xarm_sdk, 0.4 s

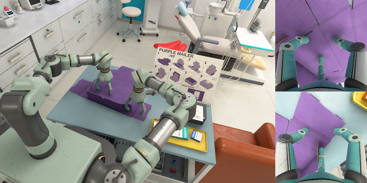R 527 -99 39, 0 0 -100, -100 -2 0, 77, tips 0 -46 147, 40 23 147, -40 24 147. L 611 154 18, -1 0 -100, 100 -3 -1, 75, tips 0 46 146, 39 -23 147, -39 -23 147. Base. Camera -110 -294 809, 69 21 -69, 37 -92 9
right.set_servo_cartesian([526.7, -99.4, 39.4, -179.8, -0.1, -88.8])
right.set_gripper_position(459)
right.move_thumb(0.0, -46.3, 147.0)
right.move_index(39.8, 23.3, 146.6)
right.move_middle(-39.8, 24.5, 146.5)
left.set_servo_cartesian([611.2, 154.2, 17.6, -179.5, 0.0, 88.3])
left.set_gripper_position(451)
left.move_thumb(0.0, 46.1, 146.1)
left.move_index(39.4, -22.9, 146.7)
left.move_middle(-39.4, -22.7, 146.7)
base.move(0.0, 0.0, 0.0)

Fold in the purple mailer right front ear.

right.set_servo_cartesian([534.6, -89.7, 39.6, -179.9, -0.1, -103.4])
right.set_gripper_position(453)
right.move_index(39.9, 23.3, 146.6)
right.move_middle(-39.2, 20.7, 146.5)
left.set_servo_cartesian([611.1, 154.2, 3.3, -180.0, 0.0, 88.2])
left.set_gripper_position(478)
left.move_thumb(0.0, 46.2, 146.4)
left.move_index(40.4, -22.0, 147.6)
left.move_middle(-45.5, -23.8, 148.4)
base.move(0.1, 0.0, 0.0)
